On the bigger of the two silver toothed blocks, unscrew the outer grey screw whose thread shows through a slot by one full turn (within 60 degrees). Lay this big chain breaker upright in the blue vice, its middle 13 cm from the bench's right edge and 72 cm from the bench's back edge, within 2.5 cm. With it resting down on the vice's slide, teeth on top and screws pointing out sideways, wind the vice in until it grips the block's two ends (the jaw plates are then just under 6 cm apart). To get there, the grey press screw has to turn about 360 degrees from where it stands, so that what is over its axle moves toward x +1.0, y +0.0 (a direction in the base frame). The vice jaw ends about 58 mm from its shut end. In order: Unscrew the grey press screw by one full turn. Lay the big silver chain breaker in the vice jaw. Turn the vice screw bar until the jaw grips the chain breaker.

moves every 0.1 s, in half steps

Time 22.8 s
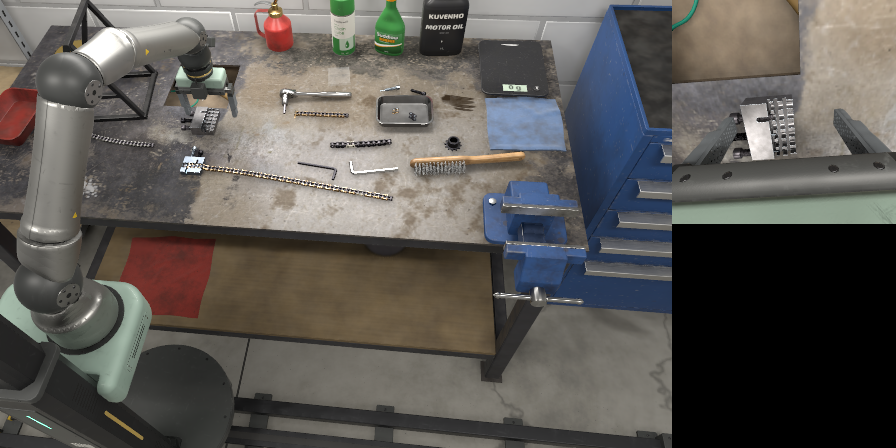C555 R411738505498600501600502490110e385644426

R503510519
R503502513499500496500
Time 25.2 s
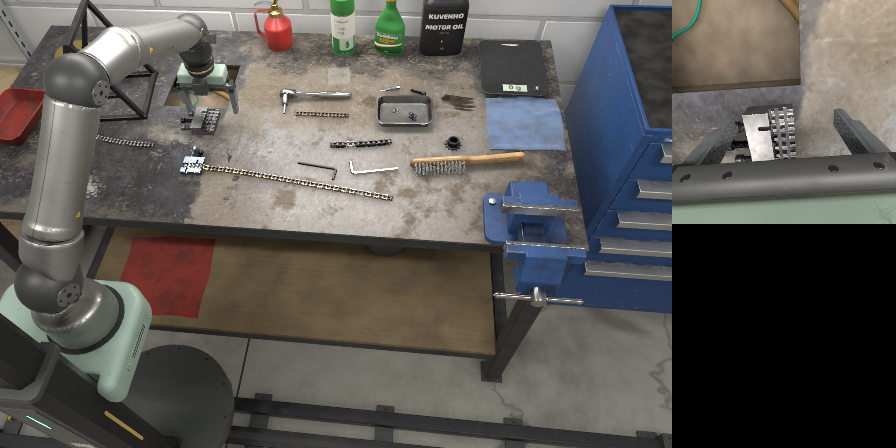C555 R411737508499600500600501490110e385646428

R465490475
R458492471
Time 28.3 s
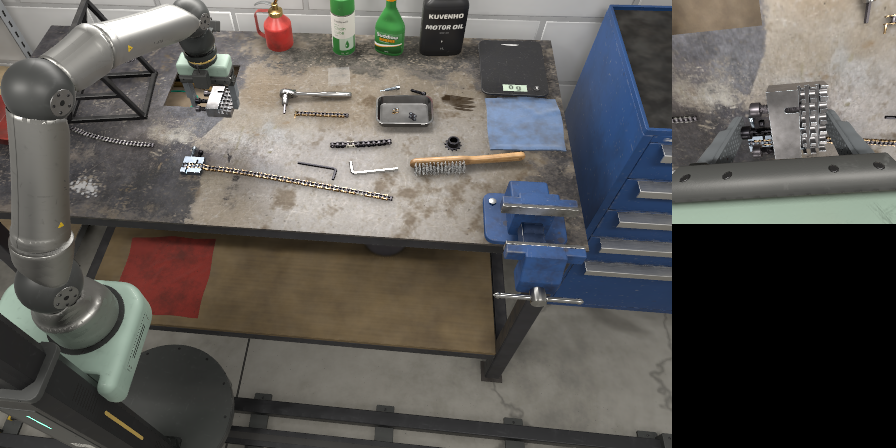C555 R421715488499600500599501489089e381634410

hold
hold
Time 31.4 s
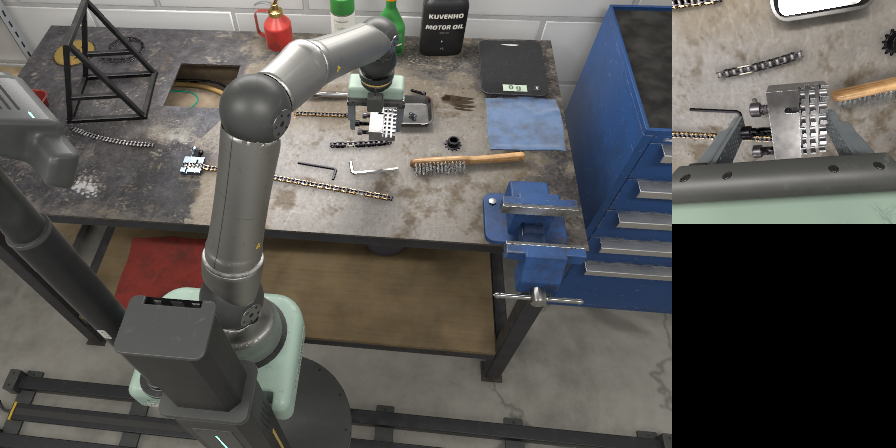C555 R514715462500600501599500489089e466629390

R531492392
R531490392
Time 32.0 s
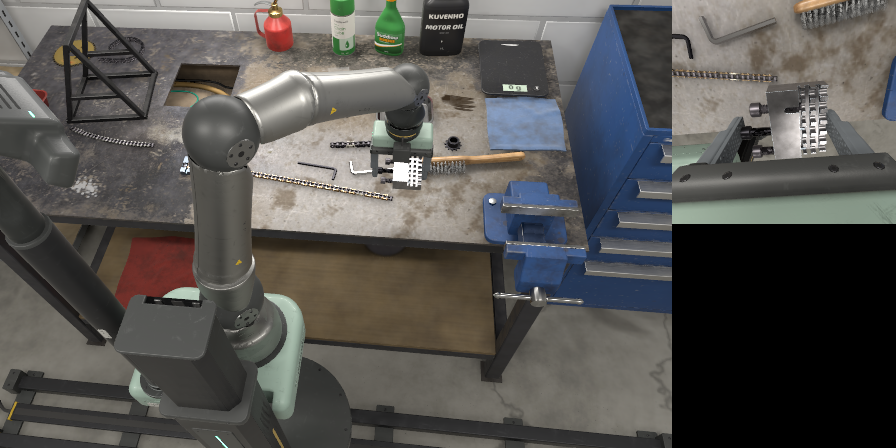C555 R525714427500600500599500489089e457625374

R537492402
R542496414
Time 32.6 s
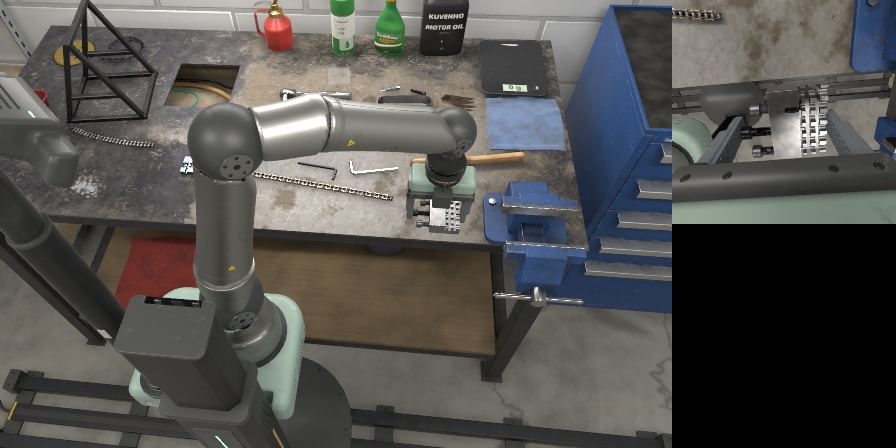C555 R541714401500600500599500489089e461625372

R540500473
hold
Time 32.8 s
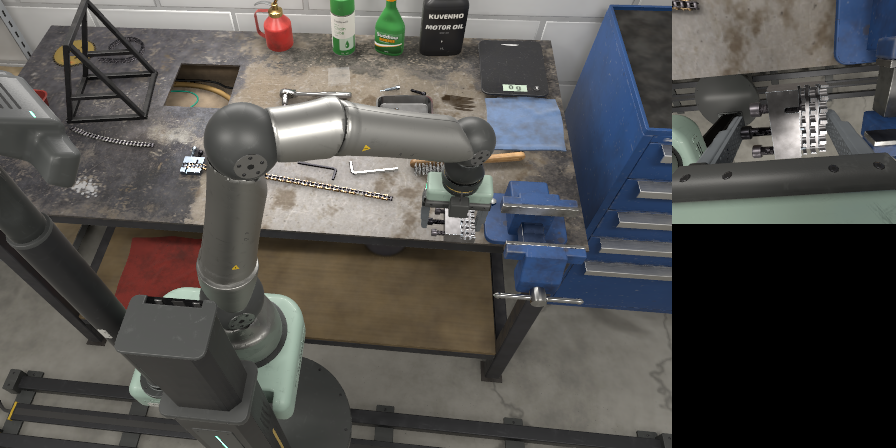C555 R546715397499600500599501489089e465626373

hold
R500496502
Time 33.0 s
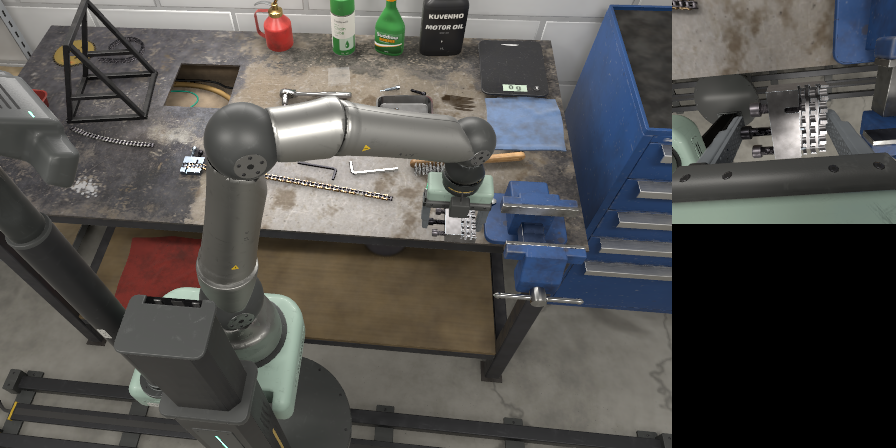C555 R546715398500600500599500489089e465626373

hold
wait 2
R498496501
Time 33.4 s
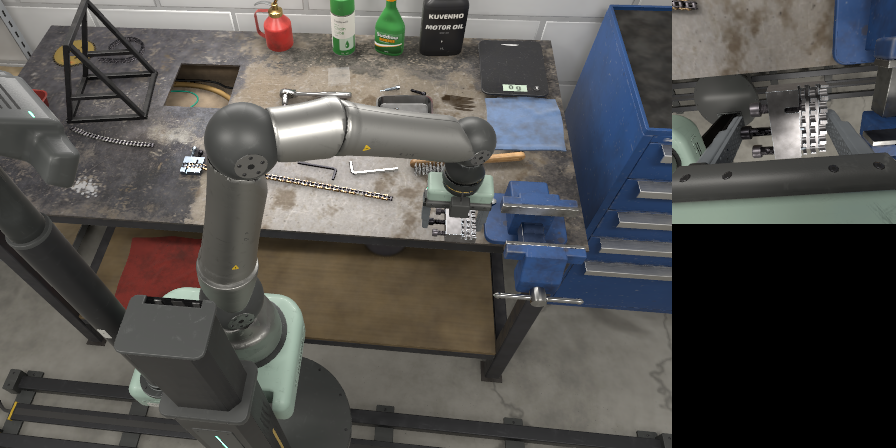C555 R546715398500600500599500489089e465626373

hold
hold
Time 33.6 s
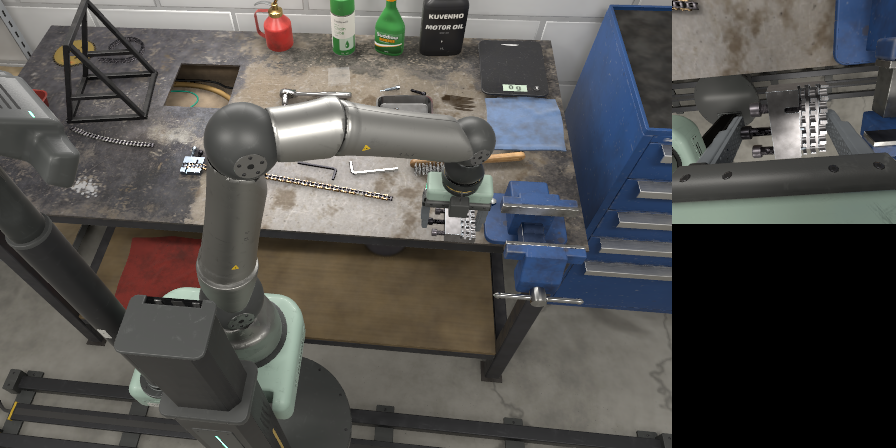C555 R546715398500600500599500489089e465626373

hold
R516516500
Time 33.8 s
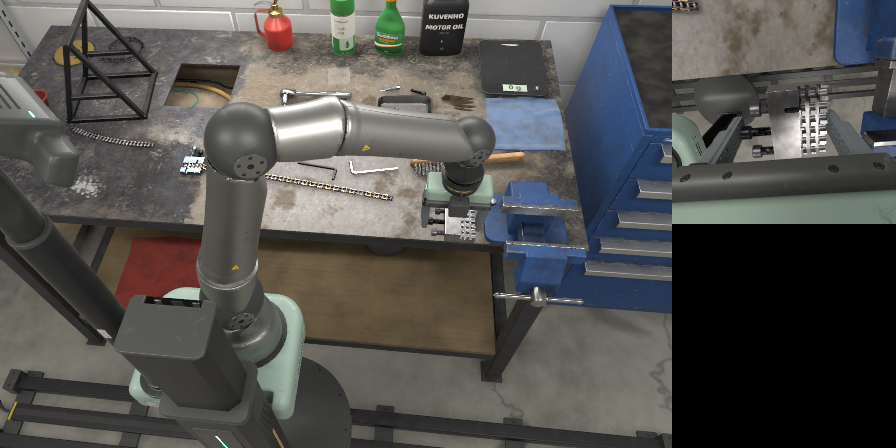C555 R546715398500600500599500489089e465626373

R533536500
R543544502
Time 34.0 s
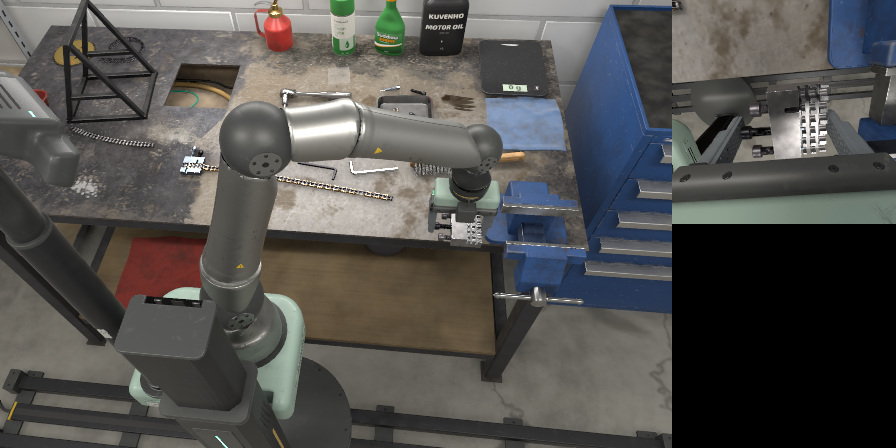C555 R551721398500600500599500489089e469627375

R543538500
R557522496
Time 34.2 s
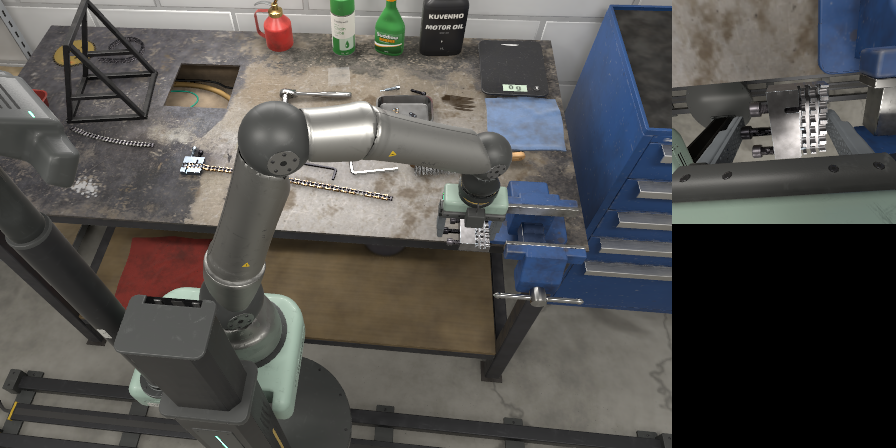C555 R555724398500600500599500489089e475629377

R572506491
R581498491e563530505
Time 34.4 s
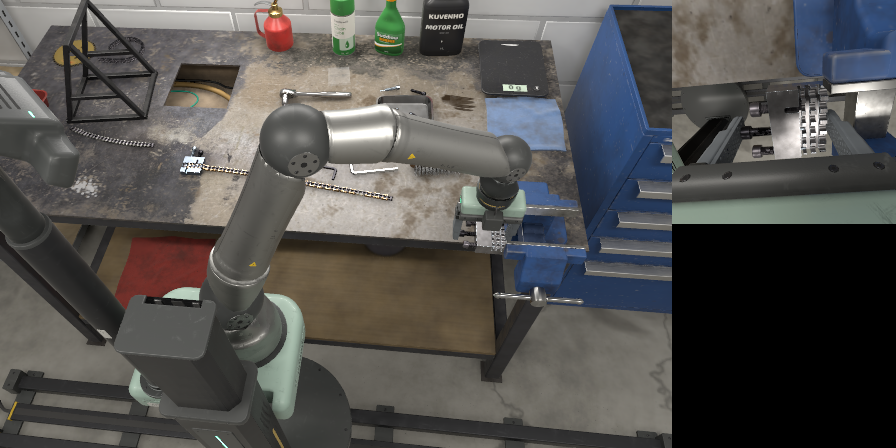C555 R565725397499600500599501489089e481632378

R581498491
R581496489
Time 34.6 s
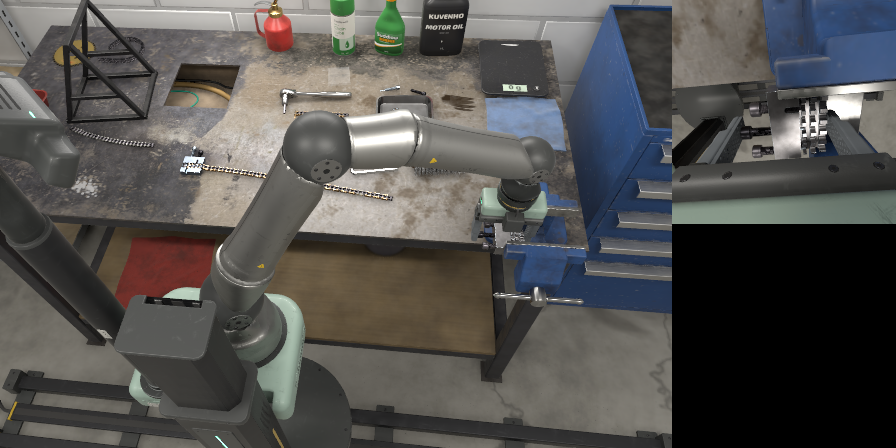C555 R571726397499600500599501489089e489636379

R579496491
R562498493
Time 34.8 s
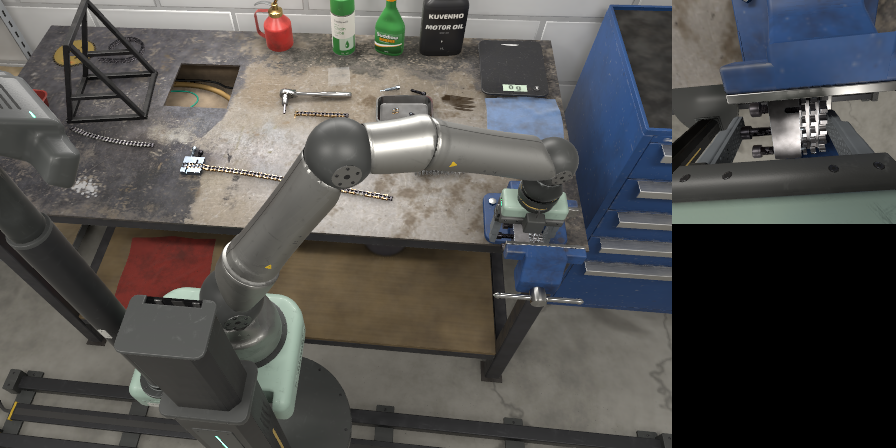C555 R582726395499600500599501489089e496640379

R538500495
R517504498
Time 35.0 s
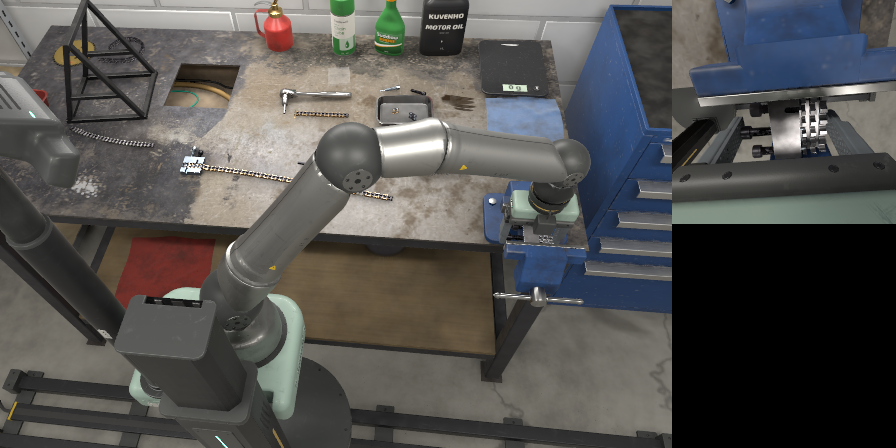C555 R585726395500600500599500489089e499643380

R504506499
R500502500
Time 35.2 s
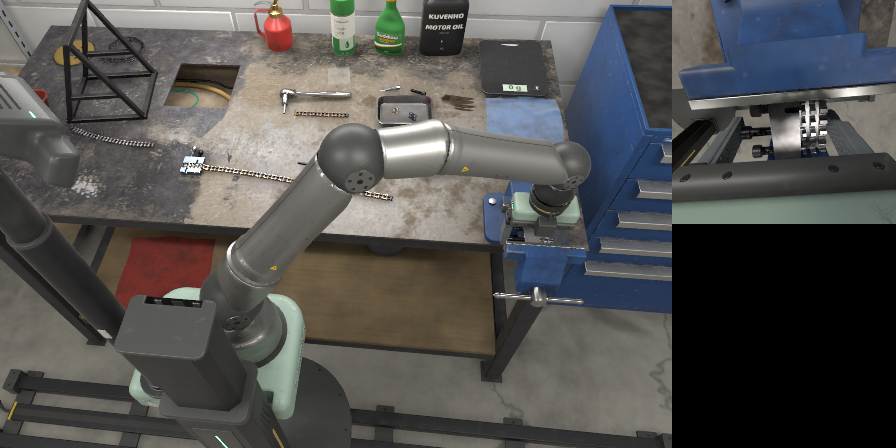C555 R586727395500600500599500489089e500644380

hold
hold
R498502500500498500515
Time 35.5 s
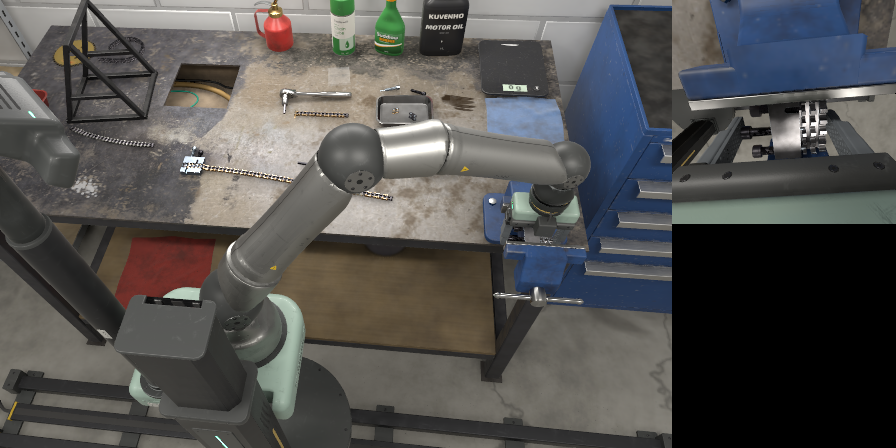C555 R586727395500600500599500489089e500644380

hold
R500502500500500500500
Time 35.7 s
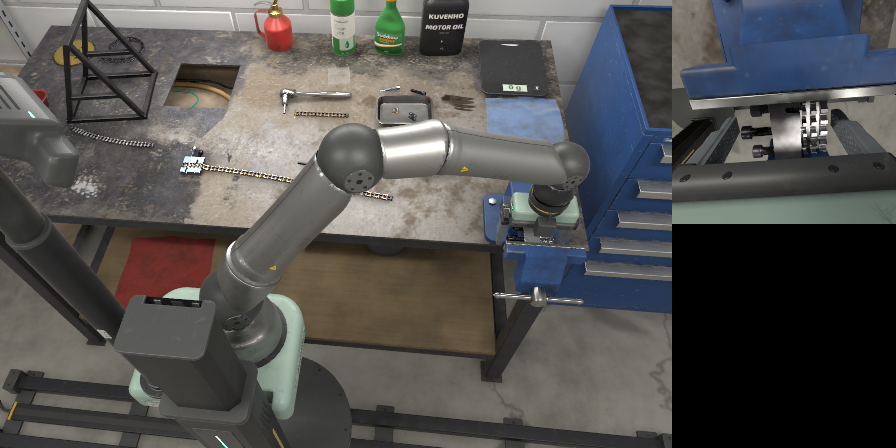C555 R586728395500600500599500490104e500644380

R500500500
R500494500
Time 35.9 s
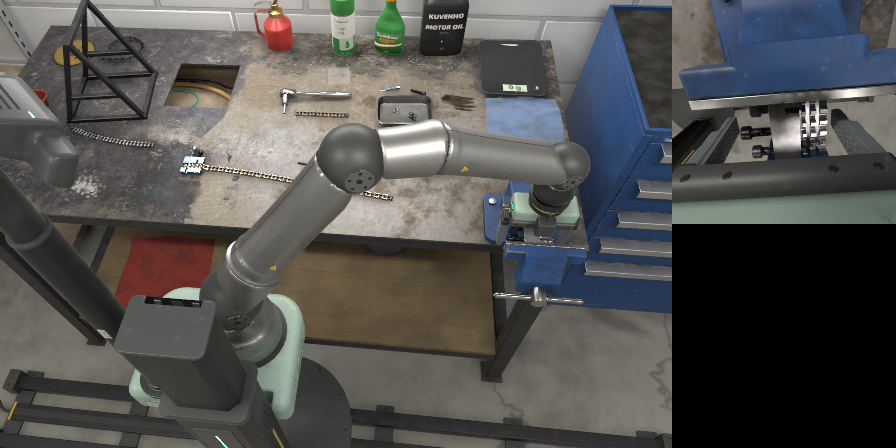C555 R586728395500600500599500489104e500644380

R500462500
R498428500
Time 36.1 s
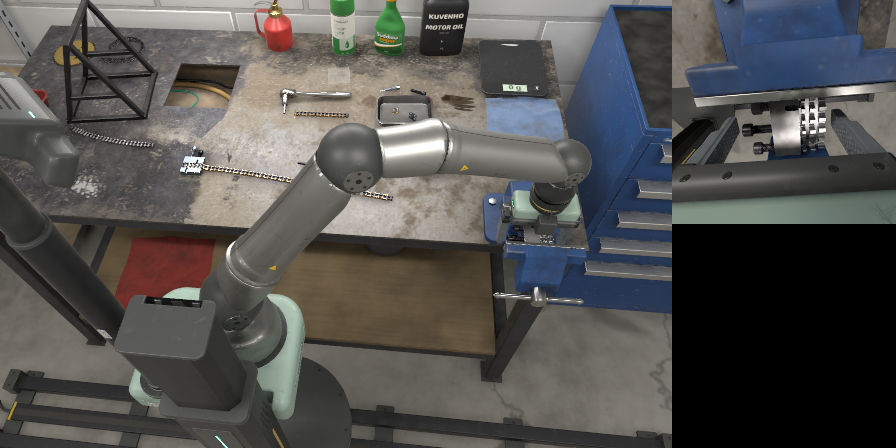C555 R586724395500600500599500489104e499643380

R497416495502500500497
R497426487506500500500
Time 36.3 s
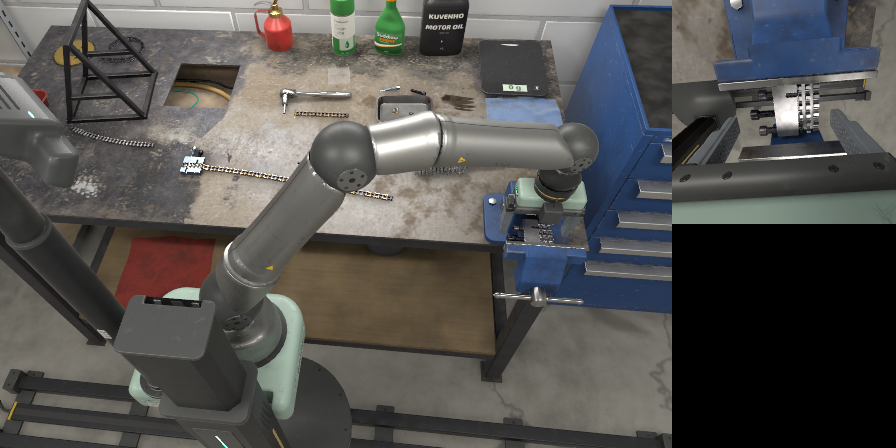C555 R585715395500600501599500489101e497642379

R496452468526500496475
R489476452547500495460
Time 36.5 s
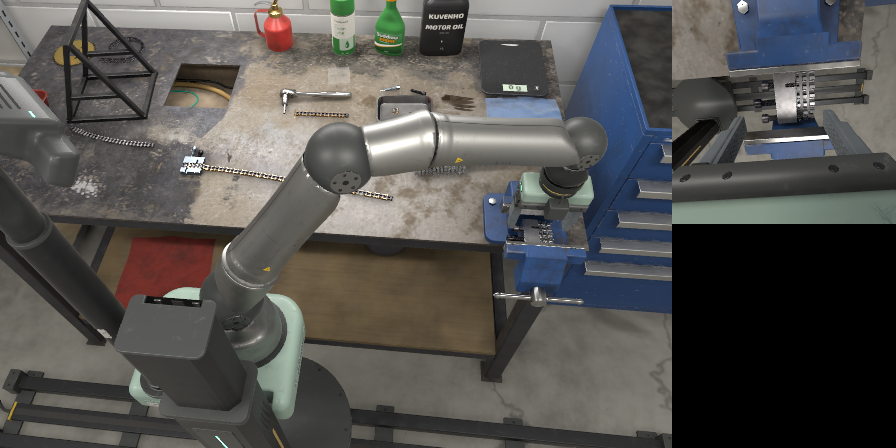C555 R585709393501600505599500489086e495639375

R486488439557500494474
R486494441557500494462
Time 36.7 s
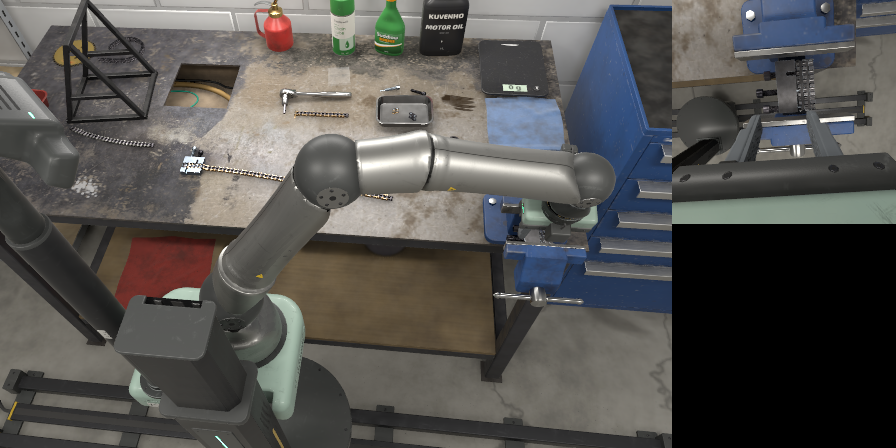C555 R583707385503595530599500489050e492637367

R486500441557500494500
R487506443557500494491
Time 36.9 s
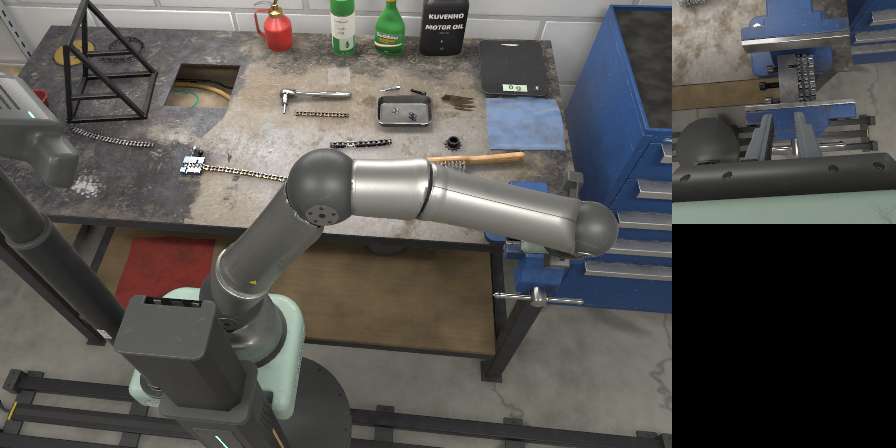C555 R582707380505589545599500489023e491636359

R485516451559500494500
R485526461559500494495
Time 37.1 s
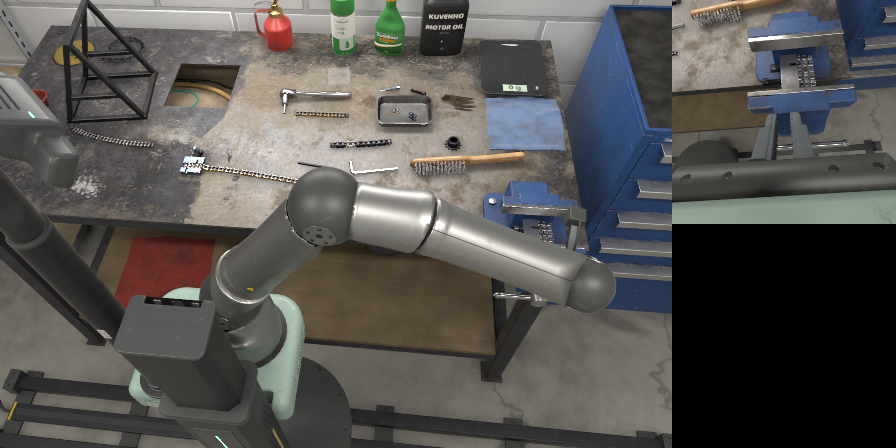C555 R580709373507573568599500489014e492638352

R485538467557500494500
R484544473555500493493
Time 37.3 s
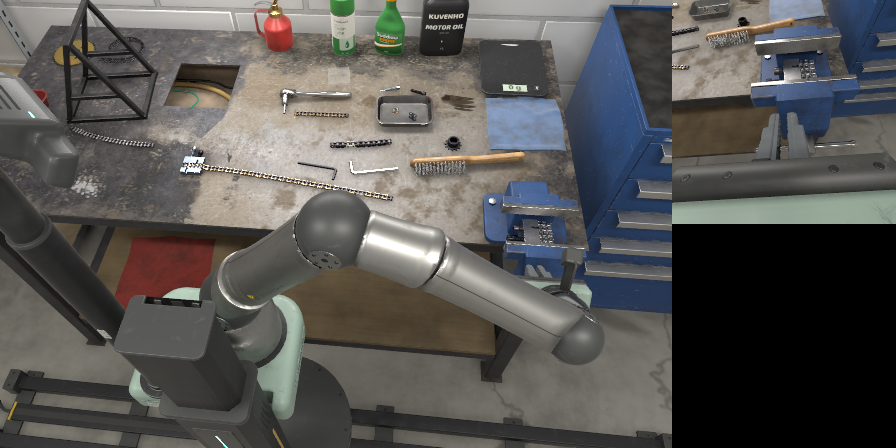C555 R579713370509557582599500489007e495641345

R485546478553500493500
R485542486549500494500
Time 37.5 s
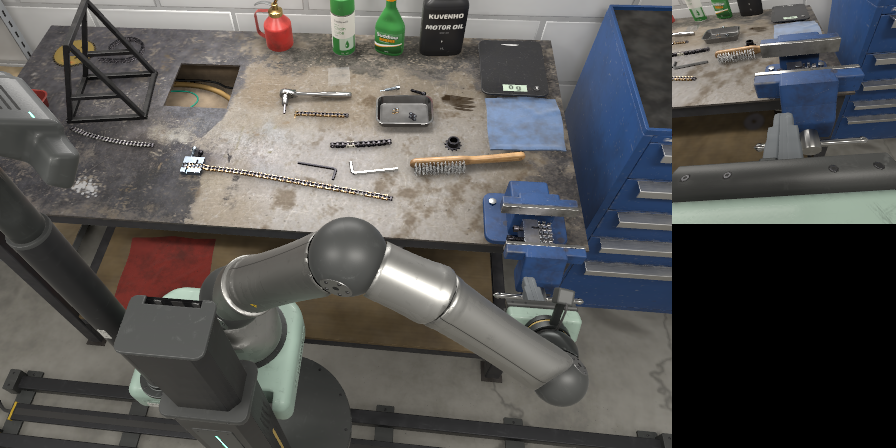C555 R577718367510539592599499489000e499646338

R486532507530500497500
R489522528510500500500
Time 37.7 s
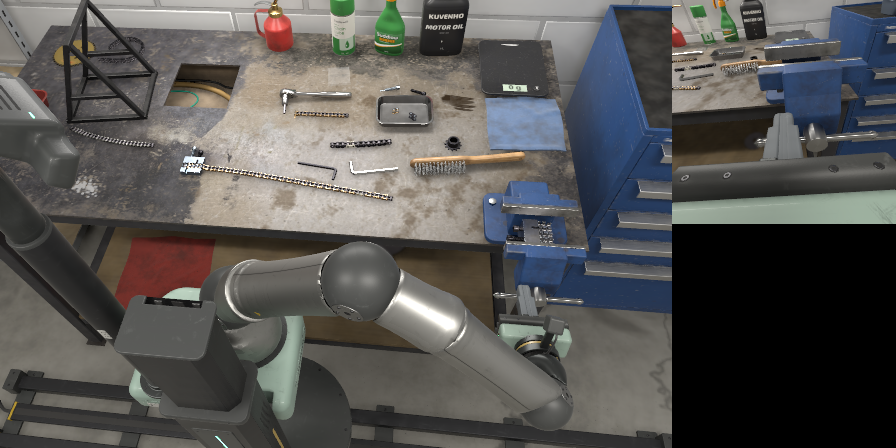C555 R575722367511526596599499489000e502650334

R493510527
hold
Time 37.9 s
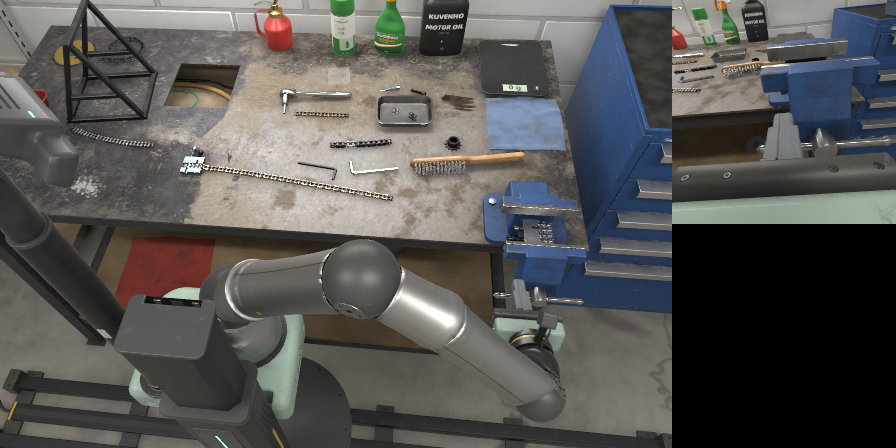C555 R575723371511525596599500489000e502650334

hold
hold
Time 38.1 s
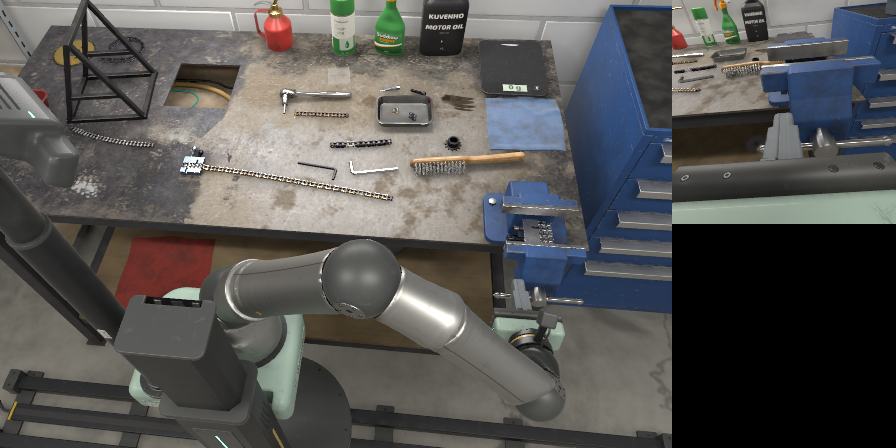C555 R575723371511526596599500489000e502650334

R489530501
R481562503
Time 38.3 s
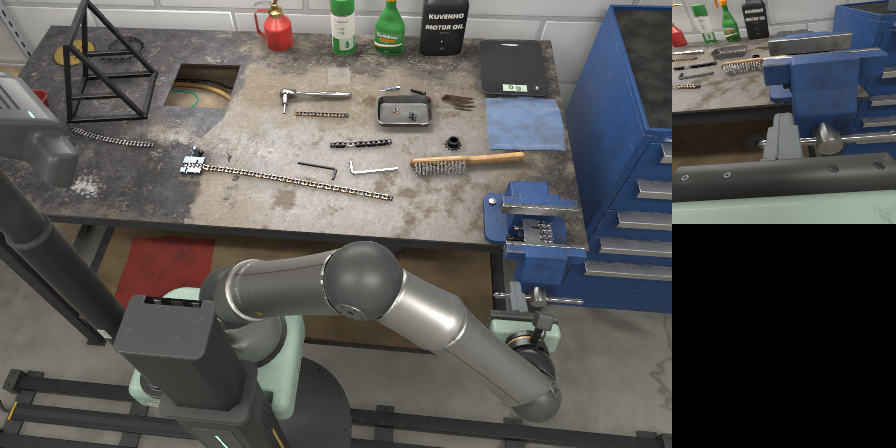C555 R573727371511526596599500489000e503650334

R502590500
R533602498
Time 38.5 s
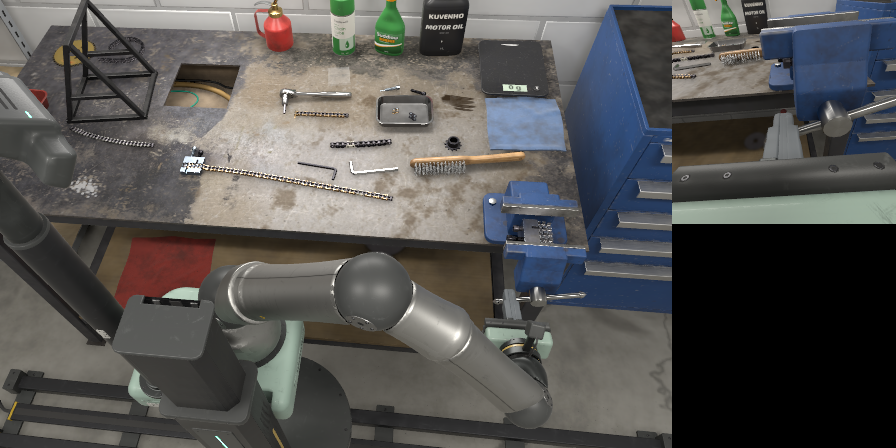C555 R574736371511525596599499489000e506655332

R576590492
R601554490
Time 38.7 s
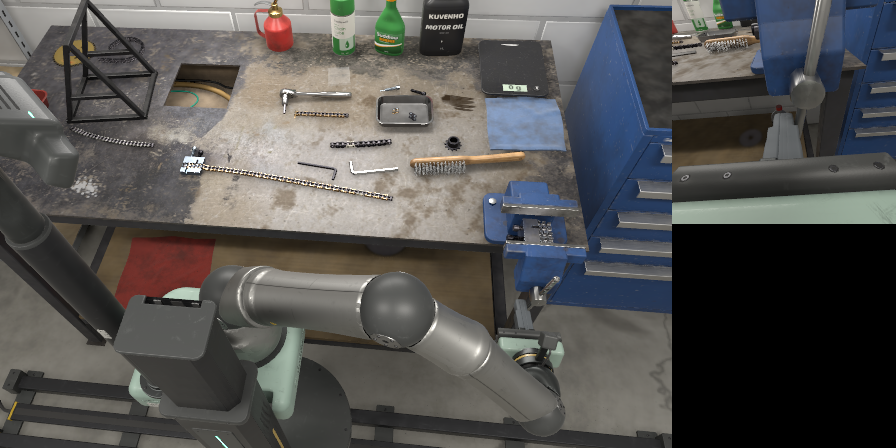C555 R583744370510525596599500490000e514664330

R608498488
R604454489
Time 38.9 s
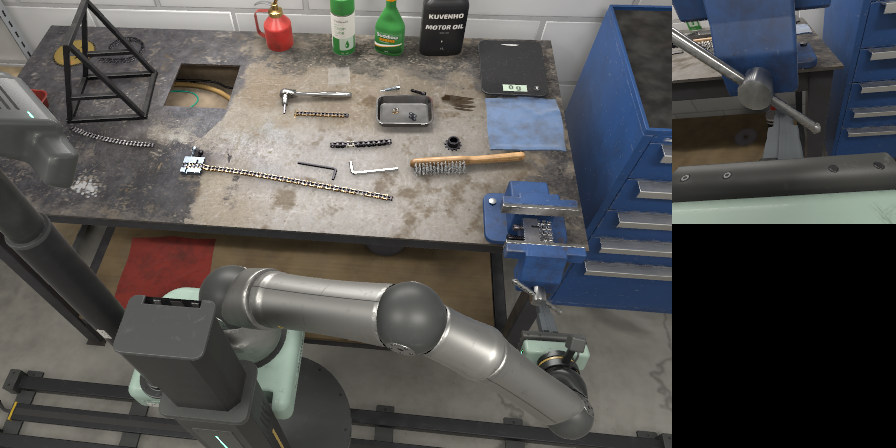C555 R594743369509525596600500490000e519671330

R569410495
R522386503
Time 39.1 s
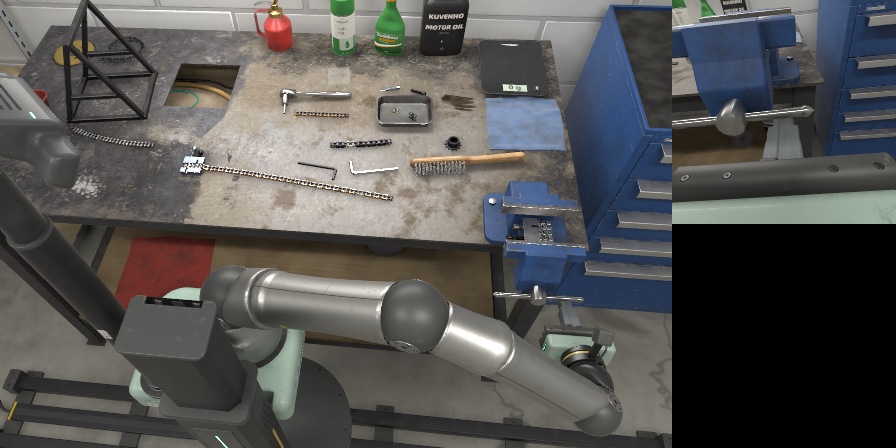C555 R599736368509526596600501490000e520672332

R469386509
R428408515
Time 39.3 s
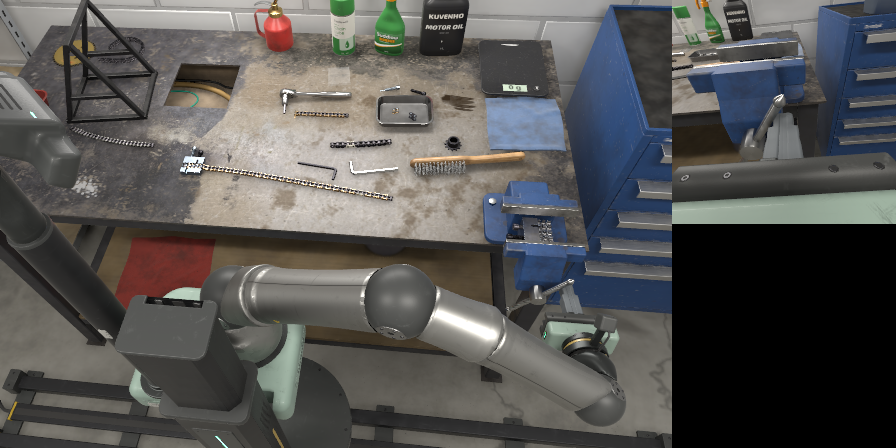C555 R594722369511526596599500489000e515664333

R399458516
R391510516
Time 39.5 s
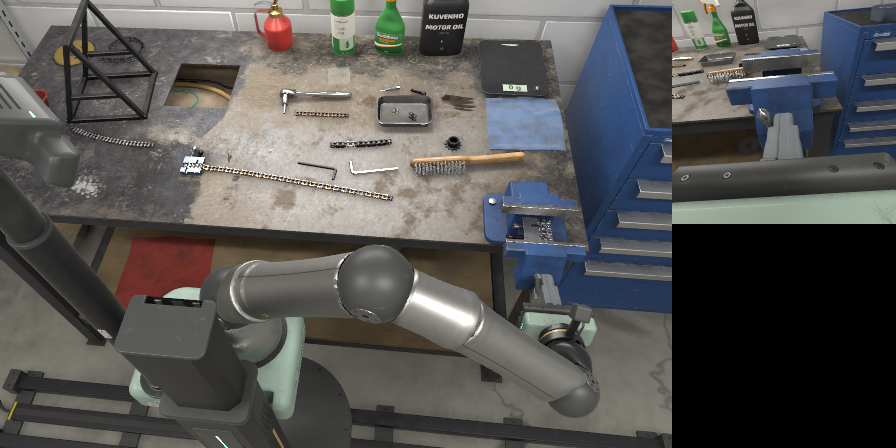C555 R584720371512526596599499488000e507654335

R406562512
R436596509
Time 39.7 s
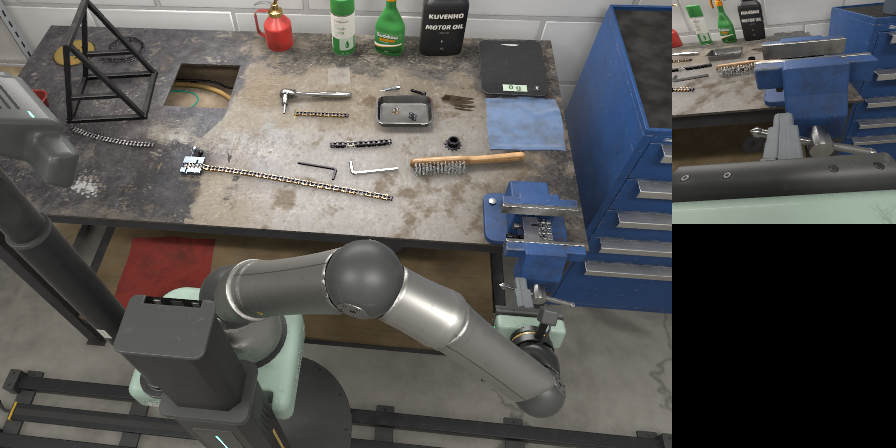C555 R575727372512525596599499488000e503651335

R492612500
R536610495
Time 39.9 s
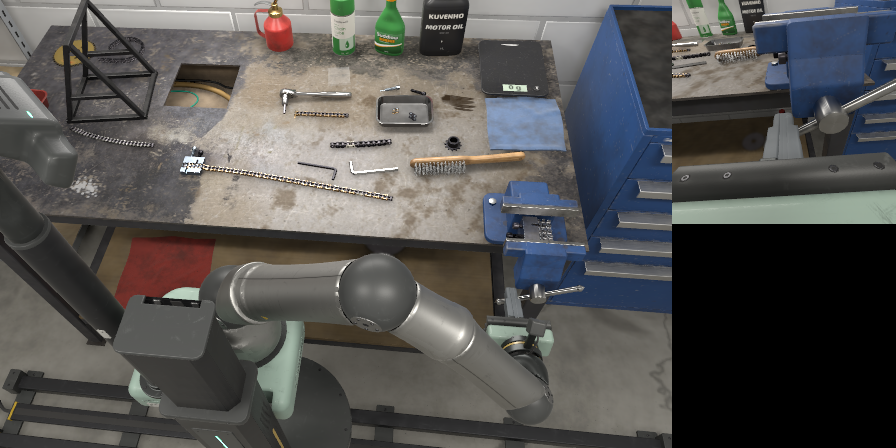C555 R576738373511525596599499489000e507656332

R581580489
R607542485
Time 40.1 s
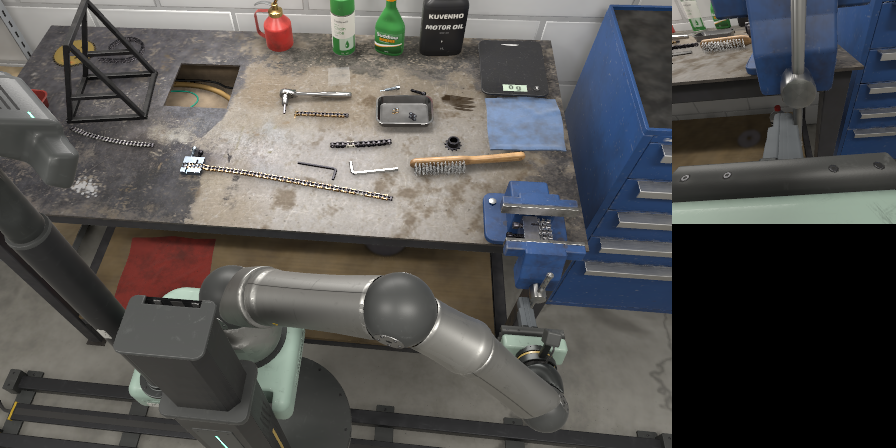C555 R585744372510525596600500490000e515665331

R606484487
R598442489
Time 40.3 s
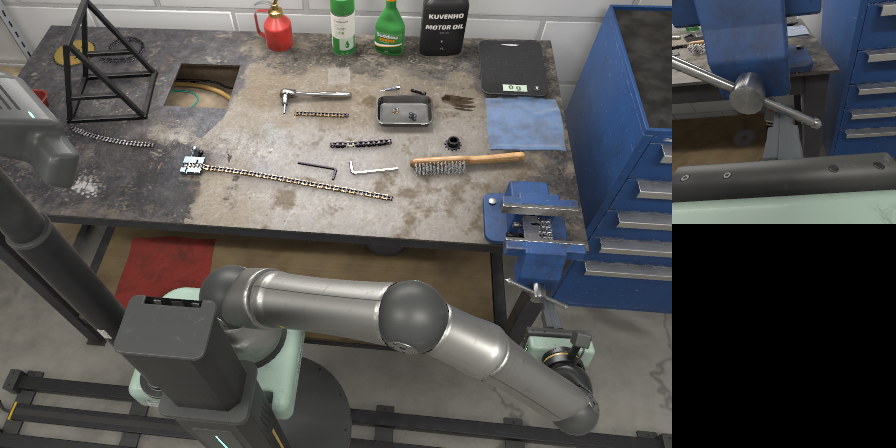C555 R596741370509525596600500490000e519672331

R552402499
R503386505
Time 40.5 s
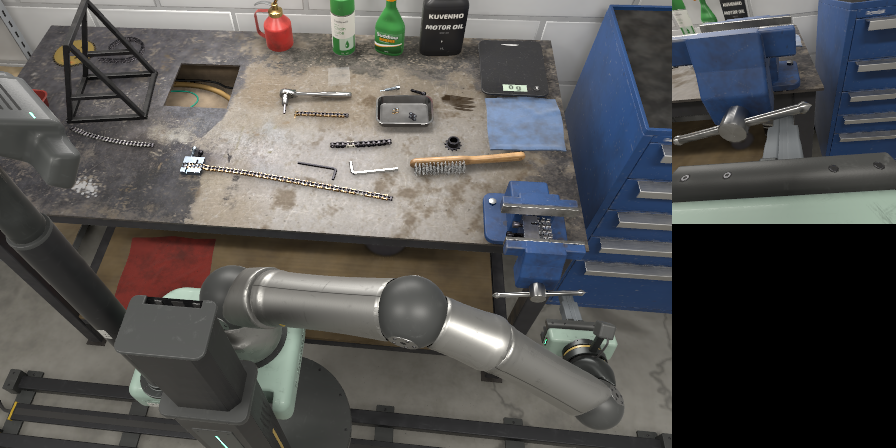C555 R599731370510527596599501490000e519671332

R454396511
R414424514
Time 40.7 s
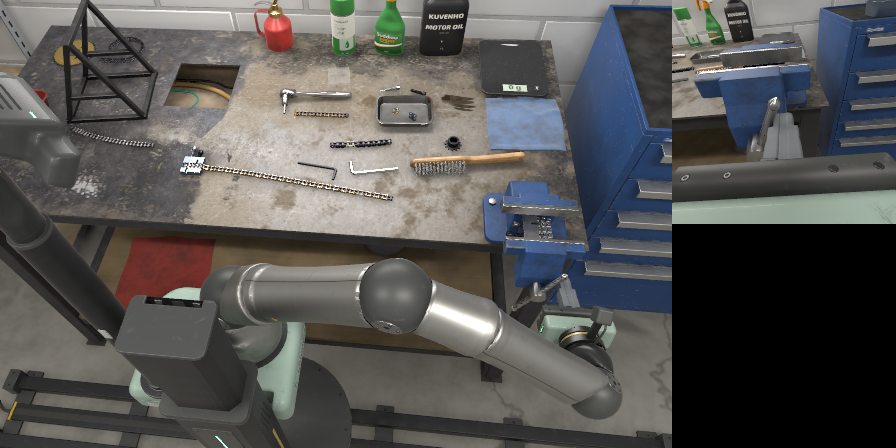C555 R593721371511526596599500489000e513661334

R393478515
R393530515
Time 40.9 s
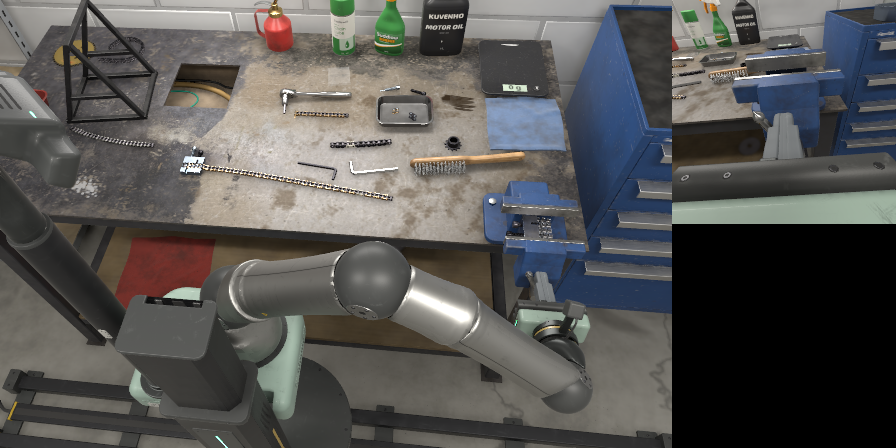C555 R582720373512526596599499488000e505652335

R419574513
R453604507
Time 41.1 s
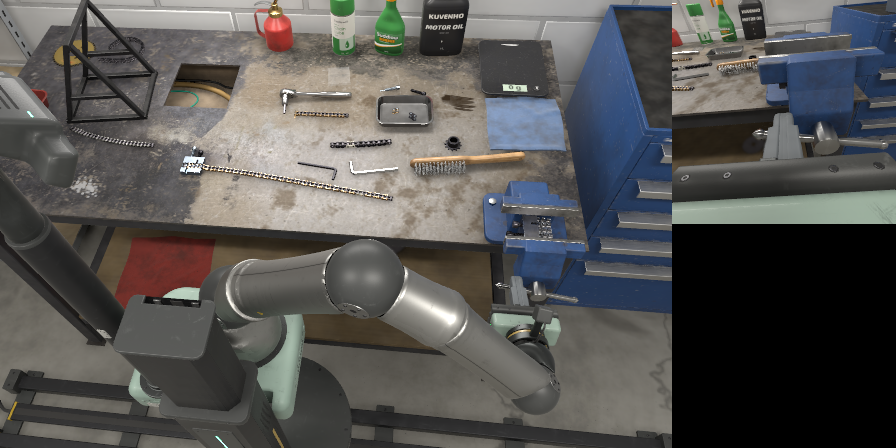C555 R574729374512525596599499488000e503651335

R511614499
R553604493
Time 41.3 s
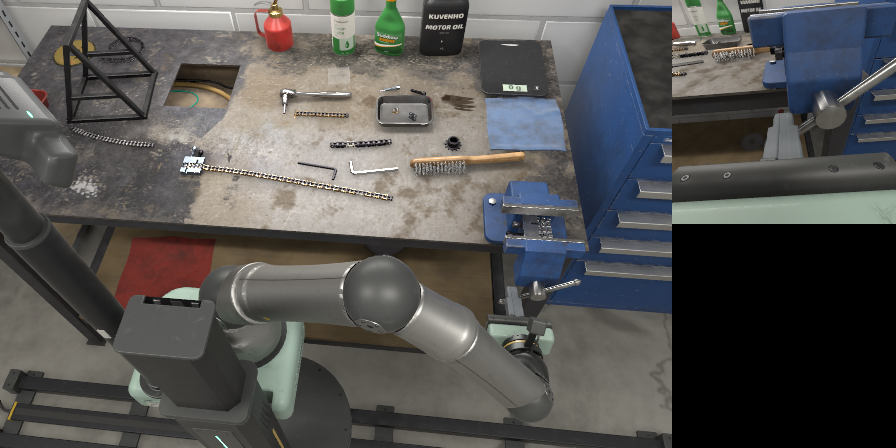C555 R577739374511524596599499489000e509657332

R592568488
R611524486
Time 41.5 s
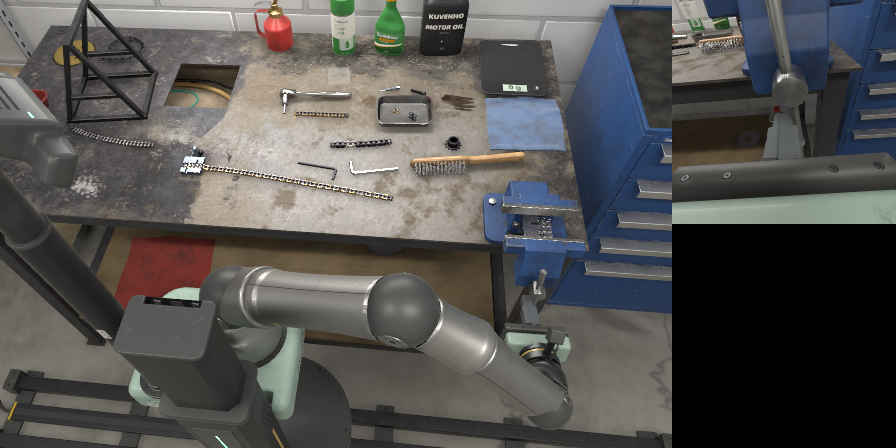C555 R587744373509524597600500490000e516666331

R604466489
R589428491
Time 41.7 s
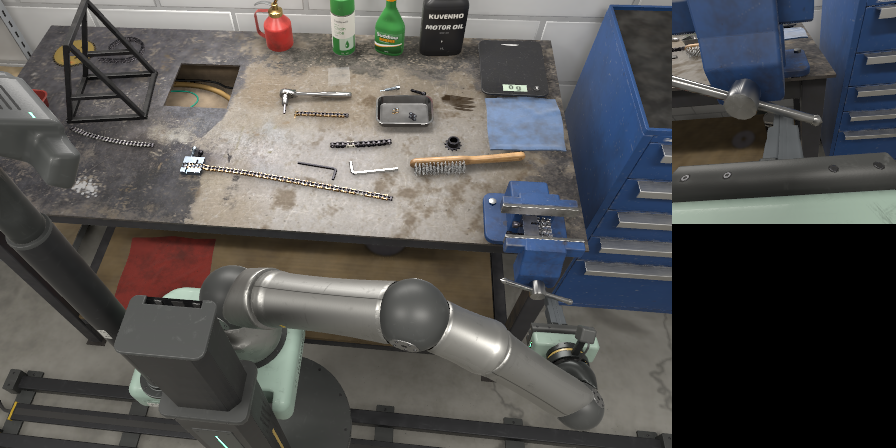C555 R595741372509525596600500490000e519672332

R535396500
R486388505
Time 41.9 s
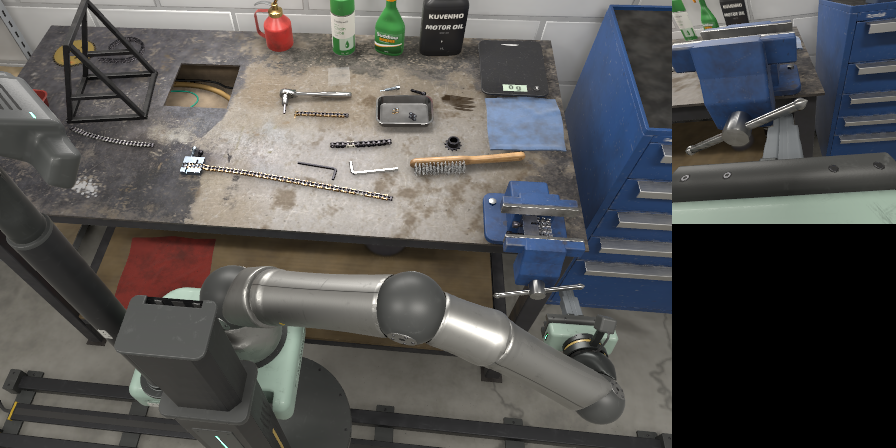C555 R599729372510527596599500490000e518669333

R439404512
R405440516
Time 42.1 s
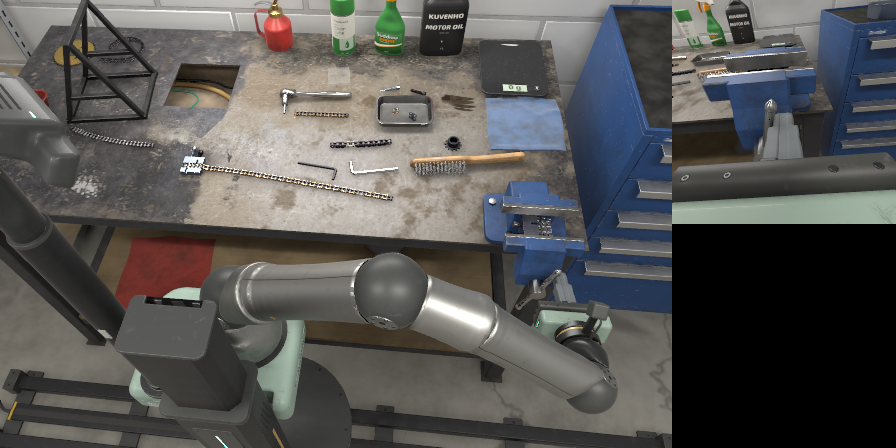C555 R591720373511526596599500489000e512659335

R393498516
R398546514
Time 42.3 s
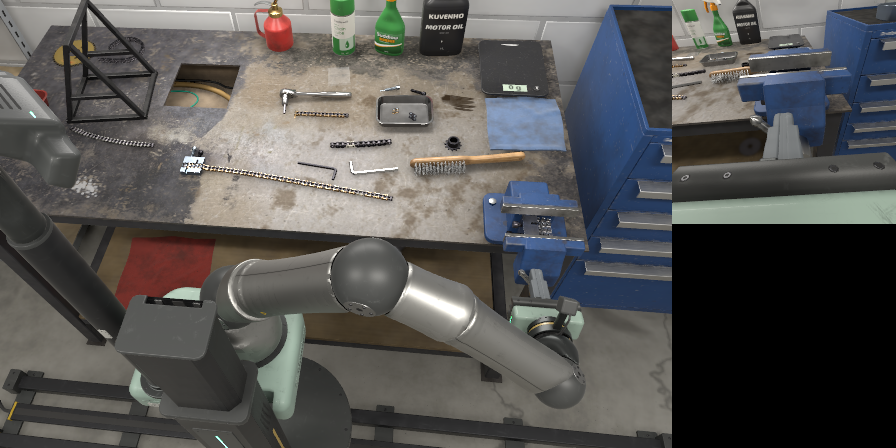C555 R580721374512526596599499488000e505651336

R430586509
R474612504
